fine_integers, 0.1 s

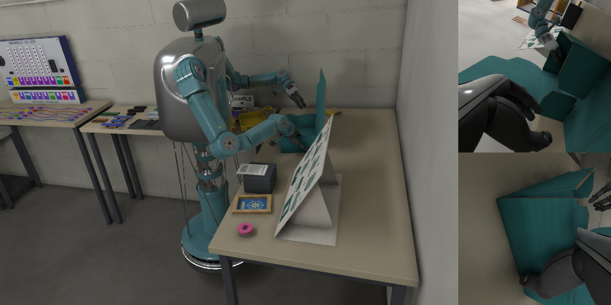R 495 -70 22, 67 -11 -74, -2 99 -16, 4, tips 19 37 123, 20 56 124, 4 55 123. L 479 272 88, 50 -33 -80, -13 89 -45, 30, tips 15 -24 124, 21 -69 125, 4 -69 125. Base. Camera 462 -1526 811, -19 86 -47, 98 16 -12
49465,-7025,2150,-986,24063,-1898,372,1870,3709,12346,2038,5623,12413,436,5539,12348,47939,27215,8758,-3279,25774,-5656,2986,1501,-2432,12410,2138,-6940,12548,365,-6897,12499,0,0,0

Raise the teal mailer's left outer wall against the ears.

49092,-11341,1479,-1171,23787,-1859,0,1871,5759,11492,2004,4365,11876,449,5172,12189,46901,26976,7984,-4938,25901,-6883,2985,1516,-2410,12413,2133,-6880,12548,368,-6904,12496,-1,-5,-3
